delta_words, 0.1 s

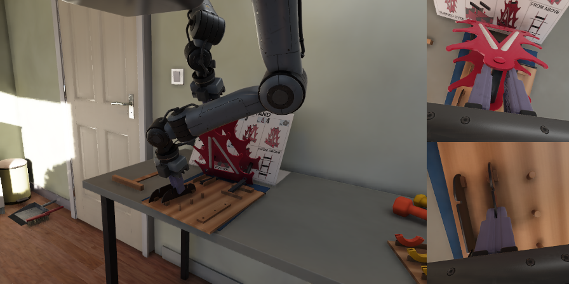R -97 356 819, 22 93 29, 81 -1 -59, 2. L 9 118 911, 26 83 48, 88 -1 -47, 21. Base. Camera 400, 1 24 97, 100 -4 0

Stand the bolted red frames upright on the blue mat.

R down 8 near 1 tipnear 1 tipleft 1 close 2 L right 2 down 6 away 4 tipaway 2 tipright 1 B500500500
